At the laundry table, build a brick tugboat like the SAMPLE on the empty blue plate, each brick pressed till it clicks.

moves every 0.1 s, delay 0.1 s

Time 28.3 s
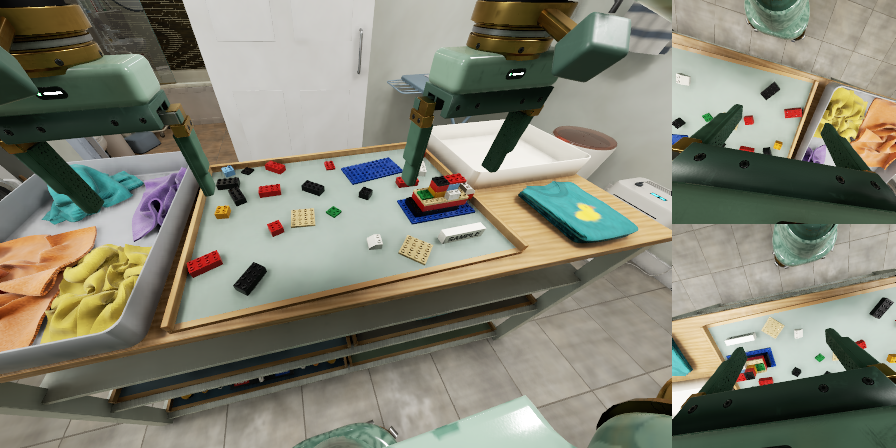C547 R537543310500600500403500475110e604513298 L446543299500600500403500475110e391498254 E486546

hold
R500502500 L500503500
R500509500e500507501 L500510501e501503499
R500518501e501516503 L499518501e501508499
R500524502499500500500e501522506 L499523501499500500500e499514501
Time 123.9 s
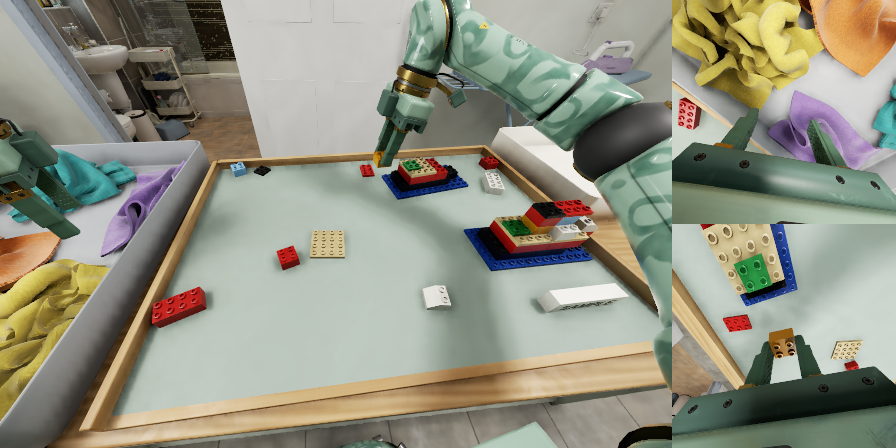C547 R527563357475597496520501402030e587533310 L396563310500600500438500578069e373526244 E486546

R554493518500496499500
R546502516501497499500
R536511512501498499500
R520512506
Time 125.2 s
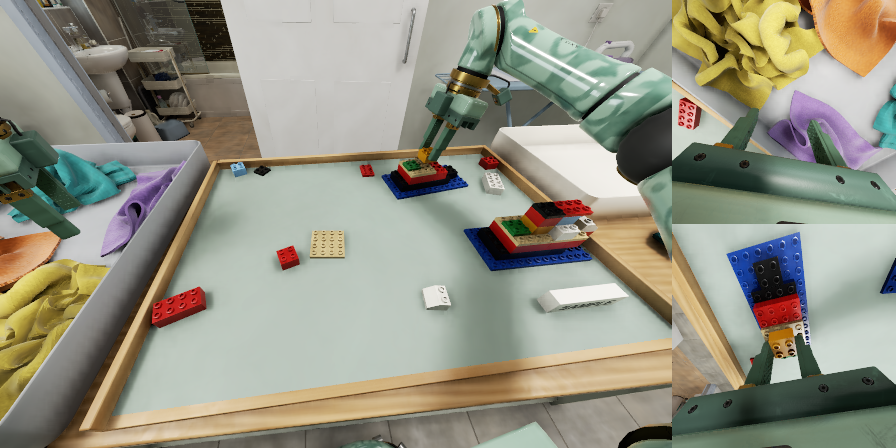C547 R552566366476597494526501403030e596531306 L396563310500600500438500578069e373526244 E486546

R498504498
R498503499
R499503499
R500502499
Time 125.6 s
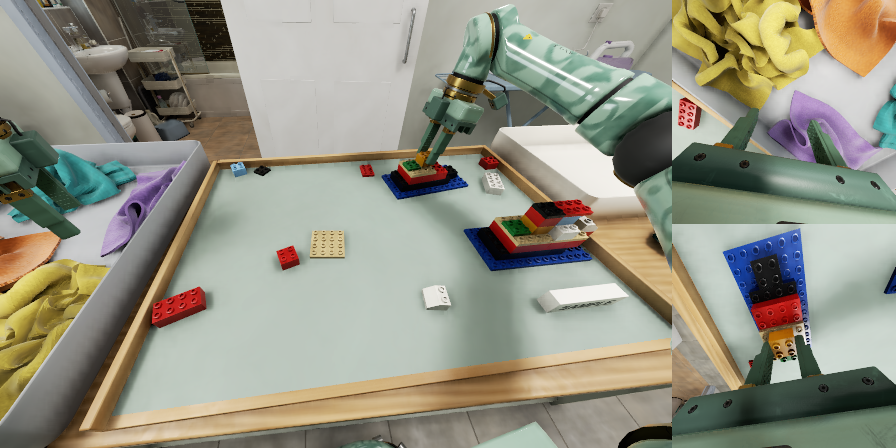C547 R551569365477597494526500403030e596532306 L396563310500600500438500578069e373526244 E486546

hold
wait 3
R500503500
R500506500
R500509500
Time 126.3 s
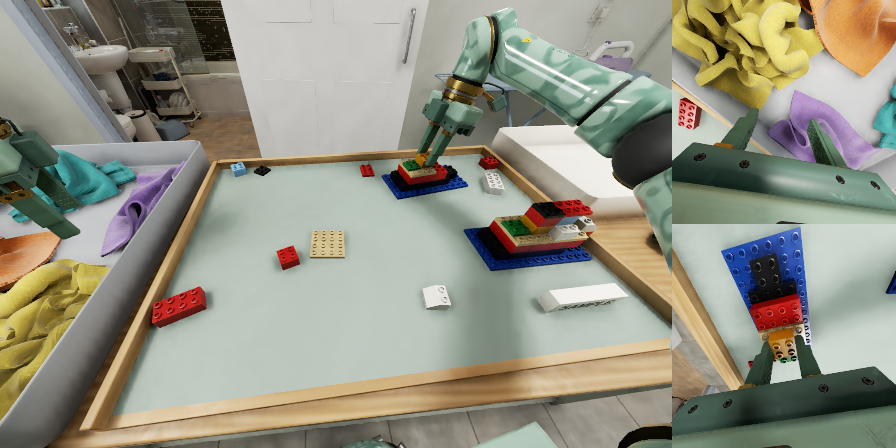C547 R551569366477597494526501403030e596533306 L396563310500600500438500578069e373526244 E486546

R500511500499500500500
R500509500
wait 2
R500504500
R500500500500500500512
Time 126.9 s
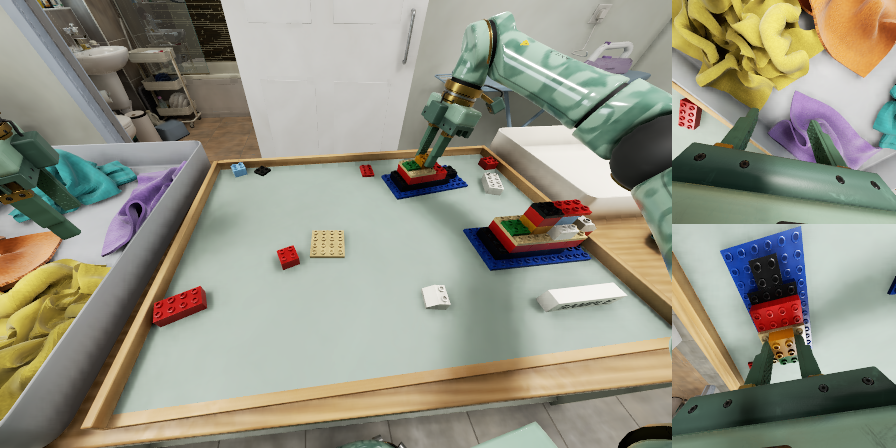C547 R551570366477597494526501403030e596534307 L396563310500600500438500578069e373526244 E486546

hold
R500499499
hold
R500496498 L498498499
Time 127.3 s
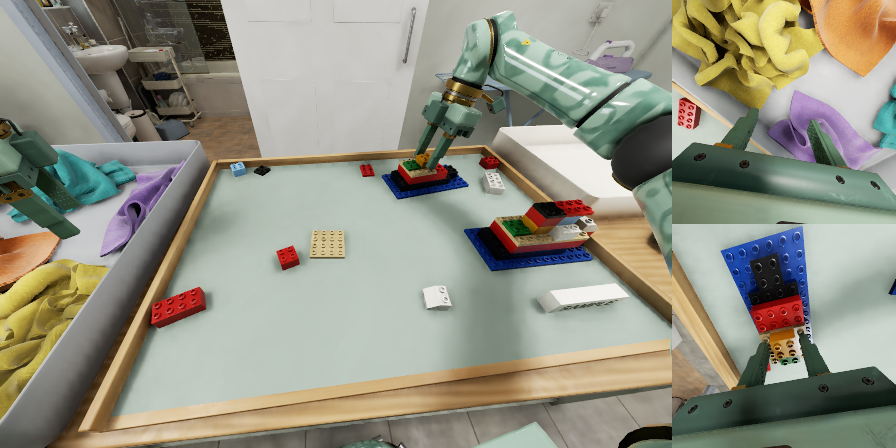C547 R551570365477597494526501403042e596533306 L396563310500600500438500578069e373526244 E486546

R496482497500500499500 L486494496
R489469492 L472491493
R472476479501499498500 L466498490
R457492468501497497507 L470507491
